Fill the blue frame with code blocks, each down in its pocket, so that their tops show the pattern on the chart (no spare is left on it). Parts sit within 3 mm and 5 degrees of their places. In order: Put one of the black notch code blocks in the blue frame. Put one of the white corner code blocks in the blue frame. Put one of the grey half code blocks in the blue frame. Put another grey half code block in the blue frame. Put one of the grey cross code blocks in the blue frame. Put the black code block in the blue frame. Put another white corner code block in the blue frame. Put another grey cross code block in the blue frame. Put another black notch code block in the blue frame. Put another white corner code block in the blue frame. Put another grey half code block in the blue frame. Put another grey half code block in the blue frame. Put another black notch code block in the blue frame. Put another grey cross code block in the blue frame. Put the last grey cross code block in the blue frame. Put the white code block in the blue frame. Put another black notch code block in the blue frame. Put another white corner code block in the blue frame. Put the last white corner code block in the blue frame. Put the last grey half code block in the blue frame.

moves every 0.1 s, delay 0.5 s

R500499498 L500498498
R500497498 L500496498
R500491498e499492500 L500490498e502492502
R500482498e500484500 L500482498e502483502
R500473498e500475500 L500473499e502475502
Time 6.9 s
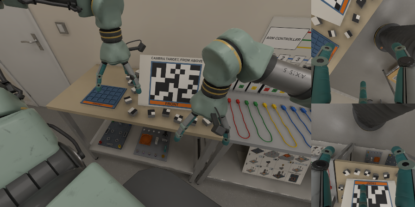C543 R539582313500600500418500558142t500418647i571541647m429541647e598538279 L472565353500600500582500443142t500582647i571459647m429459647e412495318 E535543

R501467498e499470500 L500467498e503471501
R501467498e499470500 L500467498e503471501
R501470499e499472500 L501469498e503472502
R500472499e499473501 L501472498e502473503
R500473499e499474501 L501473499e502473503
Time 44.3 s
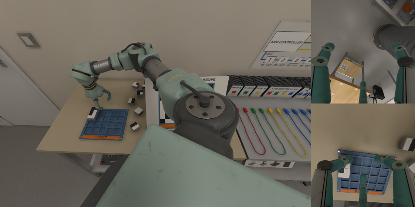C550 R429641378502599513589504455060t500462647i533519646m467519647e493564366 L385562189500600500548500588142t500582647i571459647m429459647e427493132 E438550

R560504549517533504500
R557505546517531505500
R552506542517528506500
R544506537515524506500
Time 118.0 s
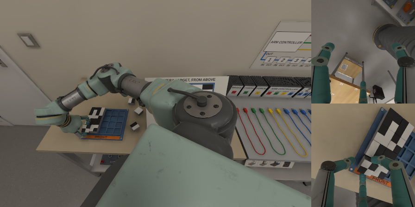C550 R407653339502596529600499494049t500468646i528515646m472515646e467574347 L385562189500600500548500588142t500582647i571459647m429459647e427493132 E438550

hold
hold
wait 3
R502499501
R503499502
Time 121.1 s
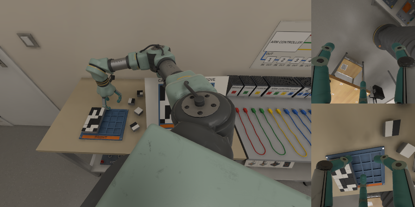C550 R443641378500600501570501429060t500462646i532519646m467520647e512568370 L385562189500600500548500588142t500582647i571459647m429459647e426493132 E438550

R534506535501519500500
R527505527500515500500
R521504520500512500500
R514503514500508500500
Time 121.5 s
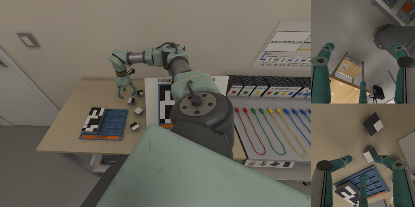C550 R461643397500600500539500408060t500462646i532519646m467520647e525567371 L385562189500600500548500588142t500582647i571459647m429459647e426493132 E438550

R510501509501505499500
R505500504501503500500
R503499501
R502499500500501500500
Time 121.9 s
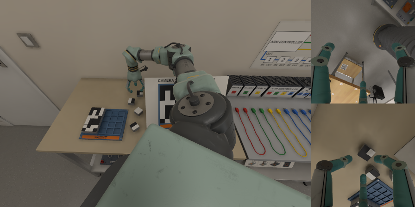C550 R474646411500600500515500401060t500462646i532519646m467520647e529568371 L385562189500600500548500588142t500582647i571459647m429459647e426493132 E438550

R501498499
hold
hold
hold
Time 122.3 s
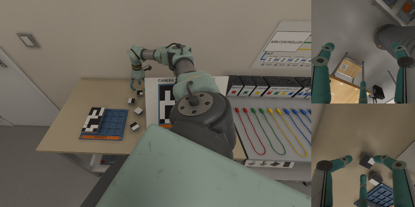C550 R478647415500600500507500400060t500462646i532519646m467520647e530568371 L385562189500600500548500588142t500582647i571459647m429459647e426493132 E438550

hold
hold
R500498498
R500498497
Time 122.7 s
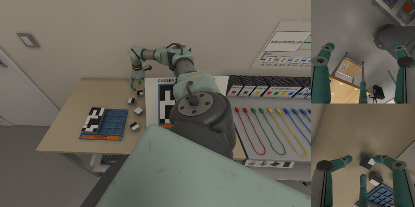C550 R478647415500600500506500400060t500462646i532519646m467520647e530568371 L385562189500600500548500588142t500582647i571459647m429459647e426493132 E438550

hold
R500498498
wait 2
R500505499
R499511498
R499517498
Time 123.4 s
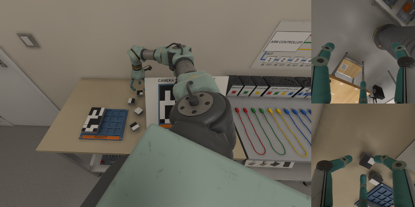C550 R478647415500600500506500400060t500462646i532519646m467520647e530568371 L385562189500600500548500588142t500582647i571459647m429459647e426493132 E438550

R500518498t500502500i499499500m502498500
R501515498t500503500i496497499m504497499
R501511499i498498500m502498500
R501506499t500501500i498499500m502499500
Rt500503499i496498499m505497499
R501500498t500504500i496498500m504498500
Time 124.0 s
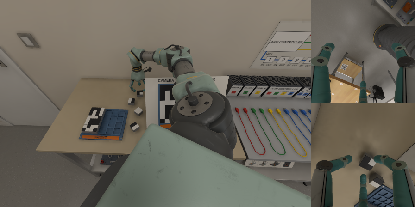C550 R477651415500600500506500400060t500462646i532519646m467520647e528570371 L385562189500600500548500588142t500582647i571459647m429459647e426493132 E438550

hold
R501499497t500503501i497499501m503498501
R501498497t500503501i502501501m499501501
R501496498t500504500m499501500
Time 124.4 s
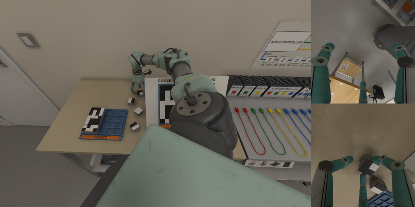C550 R477656415500600500506500400054t500465646i530517646m470517646e527573370 L385562189500600500548500588142t500582647i571459647m429459647e426493132 E438550

R500492498t500501499i496498499m504498499
R500483499t500503499i492496498m508496498
R500474499i492496498
R501468499
